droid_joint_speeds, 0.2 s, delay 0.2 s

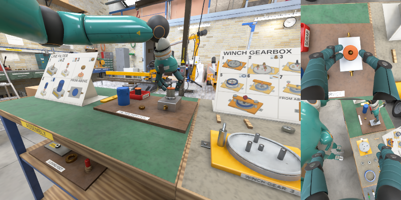R joints 100 55 -18 91 -55 110 -106, 366 -109 467, -10 62 -78, 99 17 1, 126, tips 0 -75 146, 12 74 147, -12 74 147. L joints 66 75 -49 100 -119 73 -34, 590 368 107, 52 12 -85, 23 -97 1, 38, tips 0 28 146, 12 -27 146, -12 -27 146. Torso joints 470. Base. Head 46 17. Camera 173 67 205, 66 69 -30, 72 -70 0

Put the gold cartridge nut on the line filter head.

[0.01, 0.00, 0.00, 0.00, 0.00, 0.00, 0.00, 0.00, 0.000, 0.000, 0.000, 0.000, 0.000, 0.000, 0.000, 0.000, 0.000, -0.01, 0.20, 0.12, 0.06, 0.37, 0.22, 1.26, 0.63, 0.000, 0.000, 0.000, 0.000, 0.000, 0.000, 0.000, 0.000, 0.000, -0.001, 0.000, 0.000, 0.00, 0.00, 0.00]
